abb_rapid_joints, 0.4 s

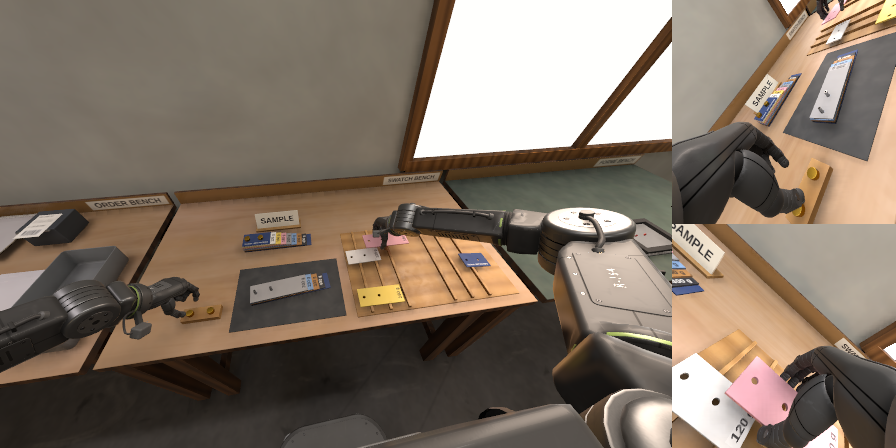R joints 79 49 -106 90 46 -41 66, 596 -243 61, 0 4 -100, 100 1 0, 52, tips 13 6 104, 17 71 105, 3 71 105, -11 71 103, -23 67 92. L joints 94 80 -122 119 63 -29 20, 442 298 95, 0 0 -100, -86 50 0, 17, tips 13 -19 104, 13 -60 105, 5 -37 63, -8 -34 56, -18 -33 51. Torso joints 797. Base. Camera 134 -14 625, 70 -12 -71, -17 -98 0
T_ROB_R: MoveAbsJ [78.6,49.4,-105.6,90.0,46.3,-41.2,65.5], vmax, fine, tool0;
T_ROB_R: g_MoveTo 52.3;
T_ROB_R: Set_thumb [12.6,6.3,104.4];
T_ROB_R: Set_index [17.4,71.0,105.4];
T_ROB_R: Set_middle [3.4,71.4,105.1];
T_ROB_R: Set_ring [-10.7,71.2,102.6];
T_ROB_R: Set_little [-23.1,67.0,91.5];
T_ROB_L: MoveAbsJ [94.0,80.4,-122.2,118.6,63.1,-29.0,20.2], vmax, fine, tool0;
T_ROB_L: g_MoveTo 16.5;
T_ROB_L: Set_thumb [12.8,-19.0,104.5];
T_ROB_L: Set_index [12.9,-59.7,105.2];
T_ROB_L: Set_middle [5.4,-36.7,62.8];
T_ROB_L: Set_ring [-8.4,-33.6,55.8];
T_ROB_L: Set_little [-18.0,-32.7,50.6];
Set_torso [796.7];
Set_base [0.0,0.0,0.0];

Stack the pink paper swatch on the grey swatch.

T_ROB_R: MoveAbsJ [76.4,39.6,-103.4,97.6,37.9,-53.8,79.3], vmax, fine, tool0;
T_ROB_R: g_MoveTo 37.3;
T_ROB_R: Set_thumb [13.3,10.4,104.4];
T_ROB_R: Set_index [17.3,68.8,105.4];
T_ROB_R: Set_middle [3.4,70.6,105.5];
T_ROB_R: Set_ring [-10.7,70.3,102.6];
T_ROB_R: Set_little [-23.1,66.9,91.5];
T_ROB_L: MoveAbsJ [94.0,80.5,-122.2,118.6,63.2,-29.0,20.1], vmax, fine, tool0;
T_ROB_L: Set_thumb [13.0,-19.2,104.5];
T_ROB_L: Set_index [12.8,-59.7,105.2];
T_ROB_L: Set_middle [4.5,-36.7,62.4];
T_ROB_L: Set_ring [-8.4,-33.6,56.0];
T_ROB_L: Set_little [-17.7,-32.7,50.7];
